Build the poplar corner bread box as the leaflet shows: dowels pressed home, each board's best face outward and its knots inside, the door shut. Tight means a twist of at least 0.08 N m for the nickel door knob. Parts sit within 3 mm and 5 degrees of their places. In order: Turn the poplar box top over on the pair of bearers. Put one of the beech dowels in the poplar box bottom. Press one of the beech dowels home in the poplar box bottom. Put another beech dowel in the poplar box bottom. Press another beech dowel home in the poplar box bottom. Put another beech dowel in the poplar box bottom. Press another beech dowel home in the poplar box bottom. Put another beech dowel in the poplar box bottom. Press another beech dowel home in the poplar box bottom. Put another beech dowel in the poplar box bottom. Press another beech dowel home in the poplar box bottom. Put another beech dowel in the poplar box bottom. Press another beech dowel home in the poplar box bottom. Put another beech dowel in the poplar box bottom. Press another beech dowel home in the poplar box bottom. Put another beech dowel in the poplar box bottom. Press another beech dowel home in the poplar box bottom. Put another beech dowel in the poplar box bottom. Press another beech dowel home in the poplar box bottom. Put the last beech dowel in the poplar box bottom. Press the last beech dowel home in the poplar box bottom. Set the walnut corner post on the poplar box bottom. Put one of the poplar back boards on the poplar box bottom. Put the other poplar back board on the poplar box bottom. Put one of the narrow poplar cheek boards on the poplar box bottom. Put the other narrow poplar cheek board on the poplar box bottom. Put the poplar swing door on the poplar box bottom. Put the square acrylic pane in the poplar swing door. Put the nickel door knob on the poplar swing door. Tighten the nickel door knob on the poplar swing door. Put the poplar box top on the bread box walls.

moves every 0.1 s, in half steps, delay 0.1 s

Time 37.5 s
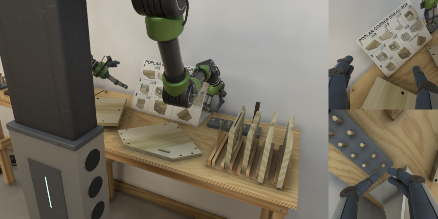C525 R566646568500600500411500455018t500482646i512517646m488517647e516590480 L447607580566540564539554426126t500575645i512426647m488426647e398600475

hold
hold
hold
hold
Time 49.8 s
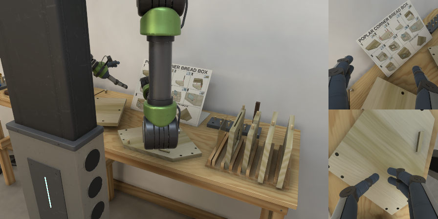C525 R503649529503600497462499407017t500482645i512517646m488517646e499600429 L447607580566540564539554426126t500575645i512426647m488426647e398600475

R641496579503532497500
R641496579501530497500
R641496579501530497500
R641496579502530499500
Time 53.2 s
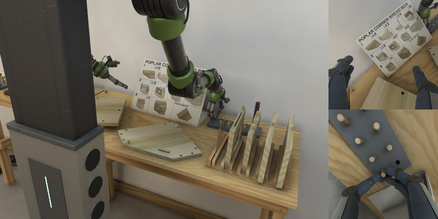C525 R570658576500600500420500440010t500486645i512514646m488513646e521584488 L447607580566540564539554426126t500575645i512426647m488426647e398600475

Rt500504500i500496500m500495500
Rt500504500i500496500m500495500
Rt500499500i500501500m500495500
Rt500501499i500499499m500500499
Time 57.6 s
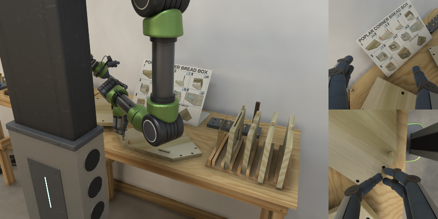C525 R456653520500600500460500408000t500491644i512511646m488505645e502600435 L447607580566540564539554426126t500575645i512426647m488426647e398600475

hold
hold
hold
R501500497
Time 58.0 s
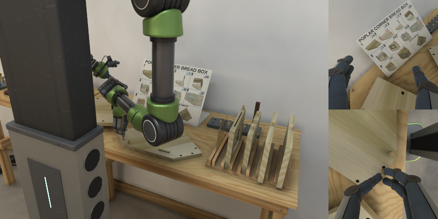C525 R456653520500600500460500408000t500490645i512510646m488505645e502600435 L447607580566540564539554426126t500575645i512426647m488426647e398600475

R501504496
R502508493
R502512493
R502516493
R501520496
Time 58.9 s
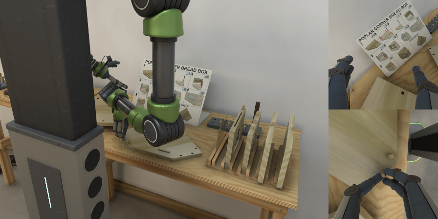C525 R457657519500600500460500408000t500490645i512510646m488505645e502600434 L447607580566540564539554426126t500575645i512426647m488426647e398600475

Rt500498500i500502500m500503500
Rt500497499i500503499m500504500
R499500498t500496500i500504500m500505500
Rt500495500i500504500m500508501
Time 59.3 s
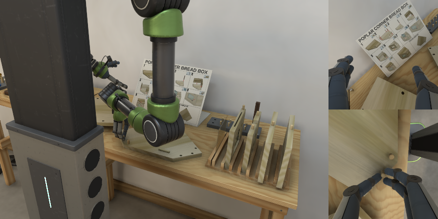C525 R457658519500600500460500408004t500488645i512512646m488507645e503600434 L447607580566540564539554426126t500575645i512426647m488426647e398600475

Ri500503501m500508502
Ri500502501
hold
R499496498i500501500m500502500
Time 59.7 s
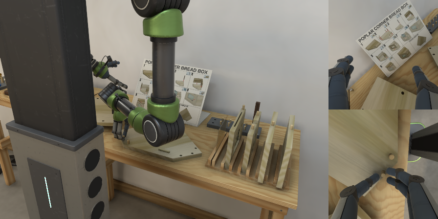C525 R457658519500600500460500408015t500483645i512516646m488515646e502600434 L447607580566540564539554426126t500575645i512426647m488426647e398600475

R501484497t500499501
R501468497
R500464494
R499468485
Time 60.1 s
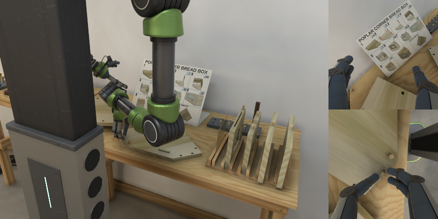C525 R457656519500600500460500408017t500482646i512516646m488517646e503600434 L447607580566540564539554426126t500575645i512426647m488426647e398600475

R497480478
R497490472
R496504476
R498516482
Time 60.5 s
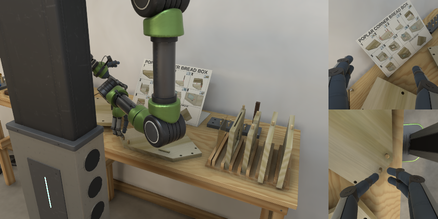C525 R456652516500600500460500408018t500482646i512517646m488517646e504600433 L447607580566540564539554426126t500575645i512426647m488426647e398600475

R499526490
R500532494
R499534496
R500538494
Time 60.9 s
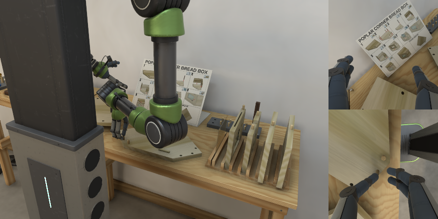C525 R456655515500600501460501408018t500482646i512517646m488517646e505600432 L447607580566540564539554426126t500575645i512426647m488426647e398600475

hold
R499530492
R501510489
R501488489
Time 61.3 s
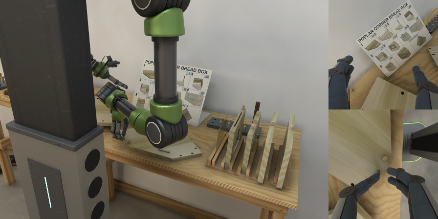C525 R456655515500600503460503408016t500483644i512517646m488517646e505600432 L447607580566539564539554426126t500575645i512426647m488426647e398600475

R499470490t500498503
R500458494
R501460497t500501500
R501474497
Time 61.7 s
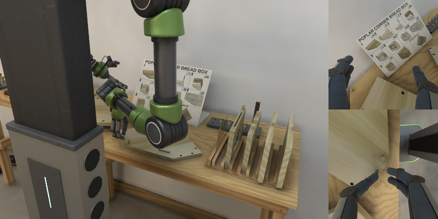C525 R456653514500600501460501408019t500481647i512517646m488517646e505600432 L447607580566540564539554426126t500575645i512426647m488426647e398600475

Rt500501499
hold
hold
hold
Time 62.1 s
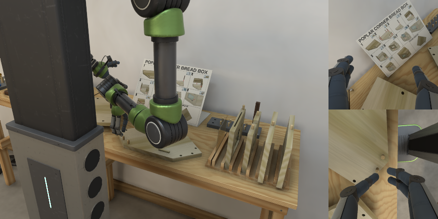C525 R456649514500600500460500408017t500482646i512517646m488517646e505600432 L447607580566540564539554426126t500575645i512426647m488426647e398600475

R514498504500504500500
R532500513500510500500
R566500528499522498500
R598500541499530498500
R623500553499538496500
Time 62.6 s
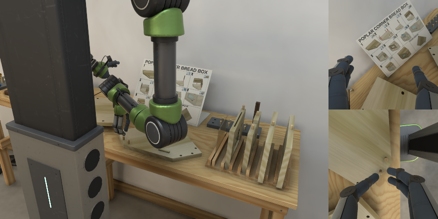C525 R460649516500600500456500410017t500482646i512517646m488517646e504600432 L447607580566540564539554426126t500575645i512426647m488426647e398600475

R638500559501542496500
R645500561501546496500
R649500560501546497500
R649500560501546497500
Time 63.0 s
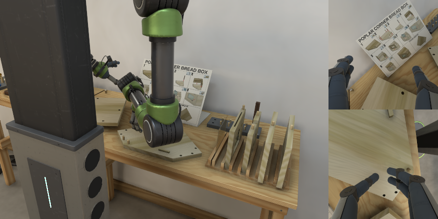C525 R480649525501600499438500422017t500482646i512517646m488517646e501600432 L447607580566540564539554426126t500575645i512426647m488426647e398600475

R649502560501546497500
R651500559501546497500
R651500561501544497500
R651500561501544497500
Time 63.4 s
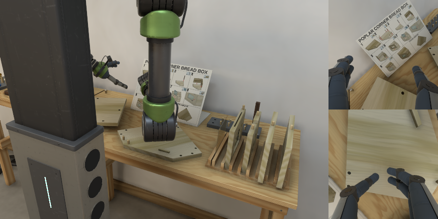C525 R507650536501600499418500442017t500482646i512517646m488517646e498601442 L447607580566540564539554426126t500575645i512426647m488426647e398600475

R651500559501544497500
R651498559501544497500
R651498559501544497500
R651498559501542497500
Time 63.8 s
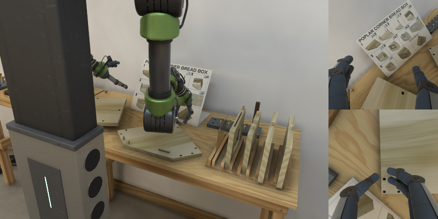C525 R527650544501600499408500460017t500482646i512517646m488517646e500600452 L447607580566540564539554426126t500575645i512426647m488426647e398600475

R651498559502542499500
R651498559502542499500
R649498555502542499500
R639498550502538499500
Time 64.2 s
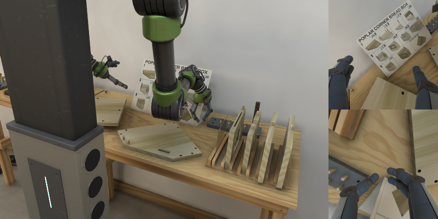C525 R551650553500600499402500482017t500482646i512517646m488517646e508596468 L447607580566540564539554426126t500575645i512426647m488426647e398600475

R622498543502534499500
R593498532504526499500
R566498522504518499500
R537498511502510499500
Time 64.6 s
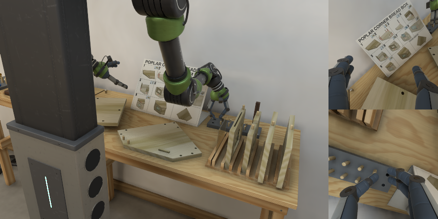C525 R571650561500600500400500502017t500482646i512517646m488517646e518588483 L447607580566540564539554426126t500575645i512426647m488426647e398600475

hold
hold
hold
hold
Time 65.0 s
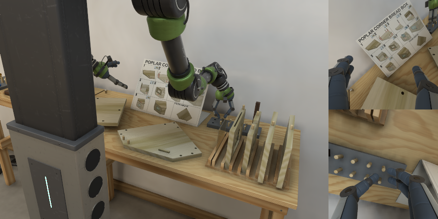C525 R576650562500600500400500506017t500482646i512517646m488517646e521585486 L447607580566540564539554426126t500575645i512426647m488426647e398600475

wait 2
R499504498
R497510499
R497524499
R497532499
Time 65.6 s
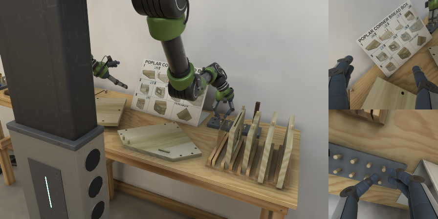C525 R576651563500600500400500506017t500482646i512517646m488517646e521585486 L447607580566540564539554426126t500575645i512426647m488426647e398600475

R497534499
R499530498
hold
R499510498
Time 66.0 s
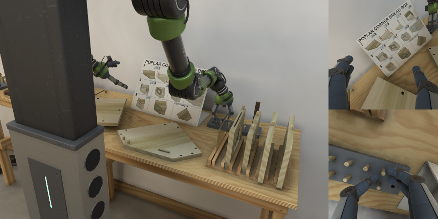C525 R576657563500600500400500506017t500482646i512517646m488517646e521585487 L447607580566540564539554426126t500575645i512426647m488426647e398600475

hold
Rt500505500i500496500m500496500
hold
Rt500505500i500495500m500496500
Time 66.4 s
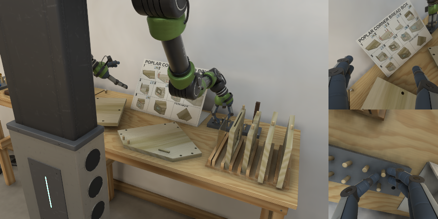C525 R576658563500600500400500506014t500484646i512515646m488515646e521584487 L447607580566540564539554426126t500575645i512426647m488426647e398600475

Rt500506500i500495500m500495500
Rt500505500i500495500
Rt500506500i500495500m500495500
Rt500500499i500500499m500495500
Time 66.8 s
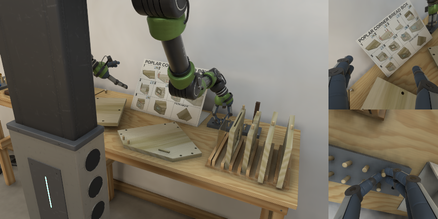C525 R576658563500600500400500506004t500490646i512511647m488510646e521584487 L447607580566540564539554426126t500575645i512426647m488426647e398600475

Rt500500499i500500499m500495500
Rt500503499i500497499m500500499
Rt500507498i500494499m500499499
Rt500508497i500493498m500499498
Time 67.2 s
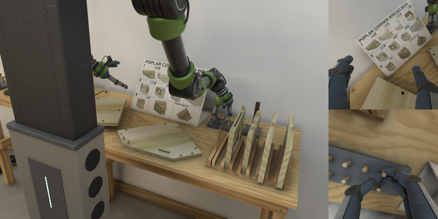C525 R576658563500600500400500506001t500491646i512511647m488507646e521584487 L447607580566540564539554426126t500575645i512426647m488426647e398600475

Rt500506498m500498499
Ri500492497
Ri500493497
hold
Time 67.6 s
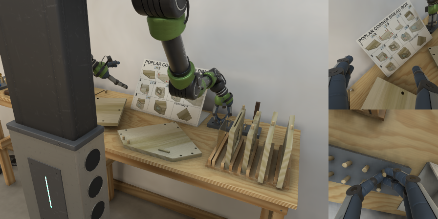C525 R576658563500600500400500506000t500492645i512511647m488505645e521584487 L447607580566540564539554426126t500575645i512426647m488426647e398600475

hold
R499494498
R499488498
R499480498
R497470497
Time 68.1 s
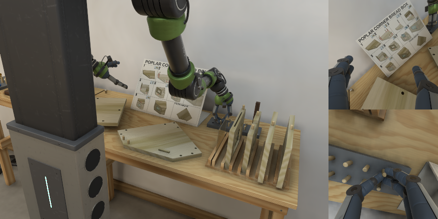C525 R576657563500600500400500506000t500492645i512512647m488505645e521584487 L447607580566540564539554426126t500575645i512426647m488426647e398600475

R488460496500498500500
R474452492500496500500
R442458486500488500500
R409470476498480501500
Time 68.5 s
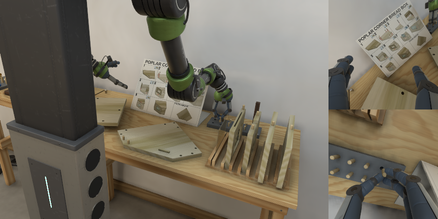C525 R574651562500600500400500505000t500492645i512512647m488505645e520586485 L447607580566540564539554426126t500575645i512426647m488426647e398600475

R378484469497472499500
R359492465497468499500
R350498462497466499500
R347500461498464501500
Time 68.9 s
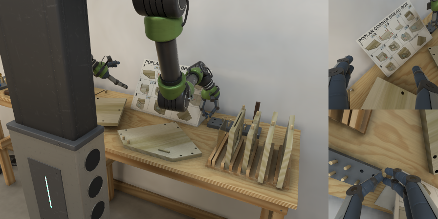C525 R552648557501600499401501488000t500492645i512512647m488505645e509594473 L447607580566540564539554426126t500575645i512426647m488426647e398600475

R347502459498464501500
R347502459498462501500
R347502459498462501500
R346500457499462503500
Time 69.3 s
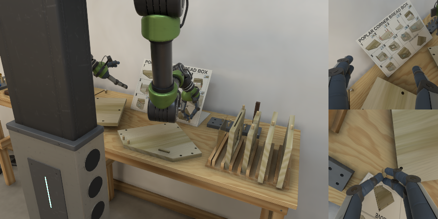C525 R531649552502600499404501471000t500492645i512512647m488505645e502597464 L447607580566540564539554426126t500575645i512426647m488426647e398600475

R346500457501462502500
R348500456501462502500
R348500456501462502500i500492497
R348500456499462503500
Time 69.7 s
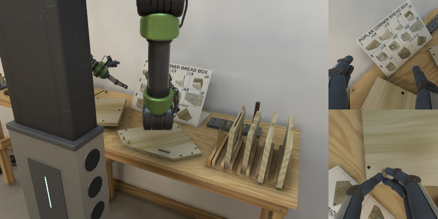C525 R507649546502600499413501451000t500492645i512512647m488505645e498600453 L447607580566540564539554426126t500575645i512426647m488426647e398600475

R348500456499462503500
R347500459501462502500
R346500457501462504500
R348500456501462504500
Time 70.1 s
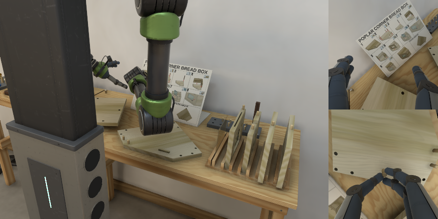C525 R483649540502600499424501435000t500492645i512512647m488505645e496600448 L447607580566540564539554426126t500575645i512426647m488426647e398600475

R353500457501464504500
R362502460501466504500
R387510466501472504500
R418518475501478502500
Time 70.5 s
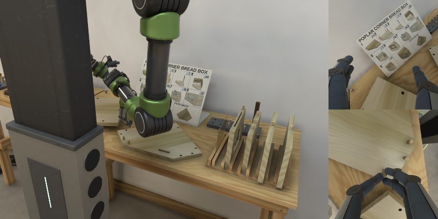C525 R460649534501600501439501421000t500492645i512512647m488505645e494600446 L447607580566540564539554426126t500575645i512426647m488426647e398600475

R453522484
R476520491
R492514496
hold
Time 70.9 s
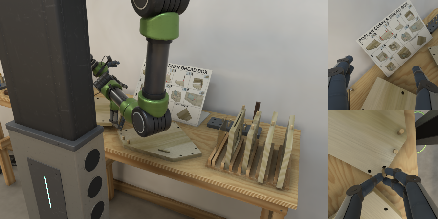C525 R452652532501600501445501417000t500492645i512512647m488505645e493600447 L447607580566540564539554426126t500575645i512426647m488426647e398600475

hold
hold
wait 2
Rt500504499i500491497
hold
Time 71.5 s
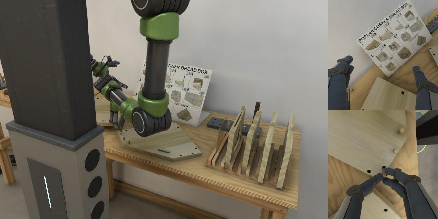C525 R452653532500600501445501417000t500492645i512512647m488505645e493600447 L447607580566540564539554426126t500575645i512426647m488426647e398600475

hold
R501502496
R501504496
R502508493
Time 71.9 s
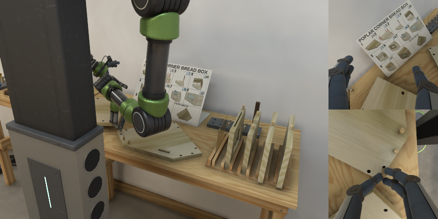C525 R452653532500600501445501417000t500492646i512511647m488505645e493600447 L447607580566540564539554426126t500575645i512426647m488426647e398600475

R502512493
R502516493
R501518496
R501518497
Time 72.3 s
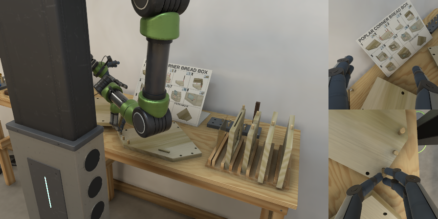C525 R452655531500600501445501417000t500492646i512511647m488505645e493600447 L447607580566540564539554426126t500575645i512426647m488426647e398600475

R501516497t500503498i500494497
Rt500501499i500498499
R499506498t500499500i500501500m500501500
Rt500498500i500502500m500503500
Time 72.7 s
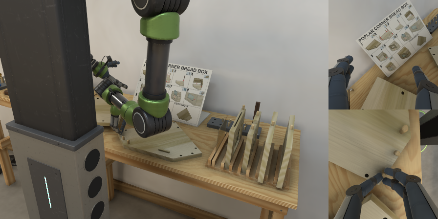C525 R452658531500600501445501417000t500491646i512511647m488505645e493600446 L447607580566540564539554426126t500575645i512426647m488426647e398600475

Rt500497500i500503500m500504500
Rt500496500i500504500m500505500
Rt500492500i500507500m500508501
Ri500503500m500508502
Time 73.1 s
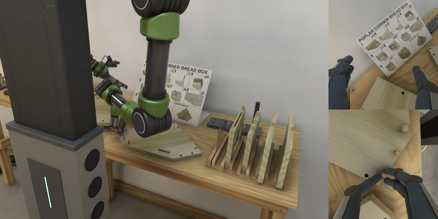C525 R452658531500600501445501417007t500487646i512515647m488509645e493600447 L447607580566540564539554426126t500575645i512426647m488426647e398600475

hold
hold
R501496497m500502500
R501482497
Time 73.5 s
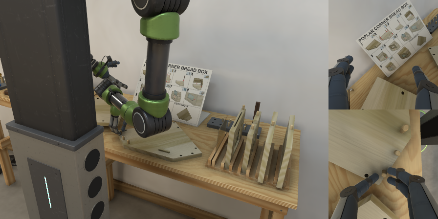C525 R452658531500600501445501417018t500481646i512517647m488516647e493600447 L447607580566540564539554426126t500575645i512426647m488426647e398600475

R501468497m500501500
R499464492
R497468486
R492480477
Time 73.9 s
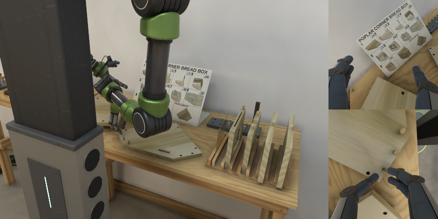C525 R452654531500600501445501417018t500481646i512517647m488517646e493600446 L447607580566540564539554426126t500575645i512426647m488426647e398600475

R490490472
R491504473
R494516481
R498526488
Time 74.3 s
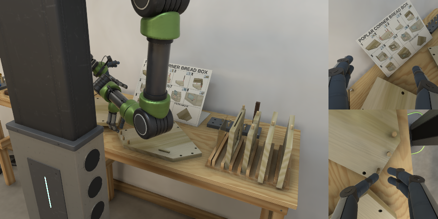C525 R451653527500600501445501417018t500481646i512517647m488517646e494600445 L447607580566540564539554426126t500575645i512426647m488426647e398600475

R500532494
R501532496
R500536494498500501500t500501500
R499536492
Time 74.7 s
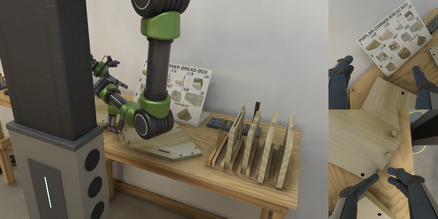C525 R451655527501600502444502417017t500482644i512517647m488517646e495600444 L447607580566539564539554426126t500575645i512426647m488426647e398600475

R499530492
R499510492t500499502
R499488490
R499468492t500499503
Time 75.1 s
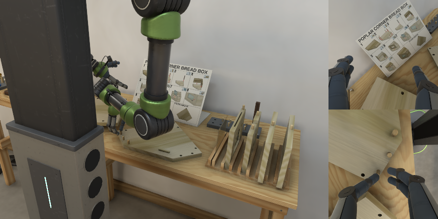C525 R451655527501600502444502417018t500482645i512517647m488517646e495600444 L447607580566540564539554426126t500575645i512426647m488426647e398600475

R500456494
R501458496
Rt500501499
hold
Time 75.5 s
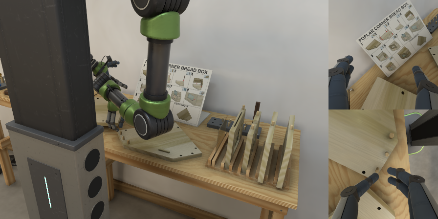C525 R451650527500600501445501417018t500482647i512517647m488517646e495601444 L447607580566540564539554426126t500575645i512426647m488426647e398600475

Rt500500499
hold
hold
R514498504500502500500
R533498510500506500500
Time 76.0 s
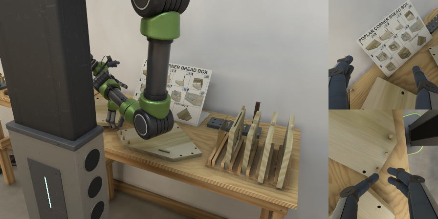C525 R451649526500600500445500417018t500482646i512517647m488517646e495600444 L447607580566540564539554426126t500575645i512426647m488426647e398600475

R566498520499512498500
R597500531497516499500
R623500539497520499500
R637498545497522499500
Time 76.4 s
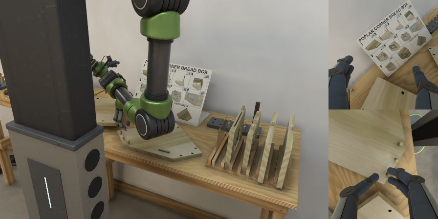C525 R461649530500600499440500420018t500482646i512517647m488517646e496600444 L447607580566540564539554426126t500575645i512426647m488426647e398600475

R644498546499524496500
R647496548499524496500
R649496547499524496500
R651496546499524496500
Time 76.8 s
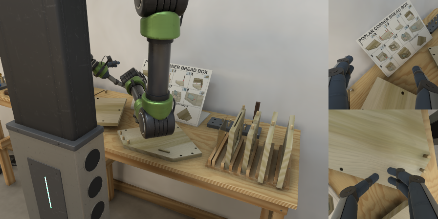C525 R484649538501600498430499429018t500482646i512517647m488517646e497600444 L447607580566540564539554426126t500575645i512426647m488426647e398600475

R651498546499524496500
R651498546501524496500
R649498547501524497500
R650498544501524497500
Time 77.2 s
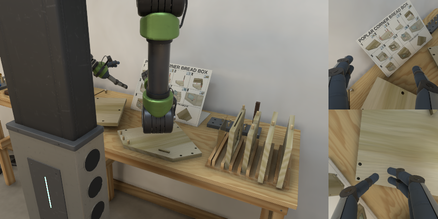C525 R507649545501600497421499438018t500482646i512517647m488517646e498600449 L447607580566540564539554426126t500575645i512426647m488426647e398600475

R651498546501524497500
R651498546501524497500
R649498547501522497500
R649498547502522499500
